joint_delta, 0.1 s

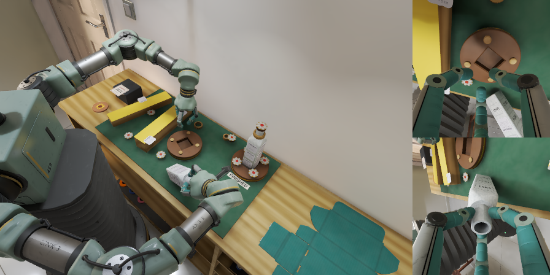R joints 91 34 -93 71 -72 94 -90, 536 -94 194, -29 65 -71, -4 -75 -67, 23, tips 0 -19 146, 17 11 146, -17 11 146. L joints 104 38 -112 82 -98 97 9, 541 240 148, -13 -9 -99, 99 -1 -13, 30, tips 0 23 147, 20 -12 146, -20 -11 147. Torso joints 326. Base. Camera 492 -510 898, 14 65 -75, 99 -16 4

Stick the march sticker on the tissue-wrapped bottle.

R500500500500500501499485t501513494i482489490m519490489 L509461444412471573618501t500500500i500500500m500500500 B500500500
